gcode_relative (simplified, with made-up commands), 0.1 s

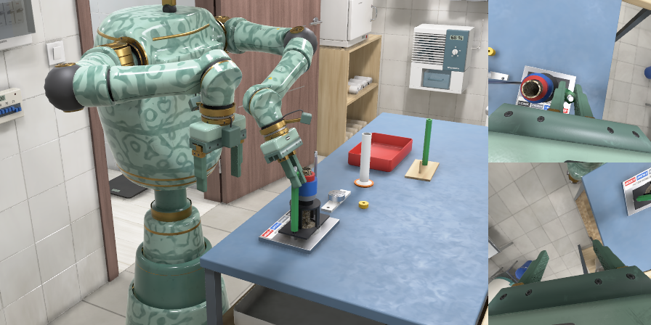R 448 -401 288, -2 1 -100, 21 98 0, 85. L 479 -104 174, 48 0 -88, 0 -100 0, 17. Base. Camera 1056 -1315 753, -48 80 -37, 86 51 -2

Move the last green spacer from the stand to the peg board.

T1 G91 G1 X-3.6 Y20.0 Z-11.7 A1.1 B2.6 C-8.6 S85.0
T2 G91 G1 X-0.3 Y0.5 Z19.1 A0.0 B0.0 C0.0 S0.1
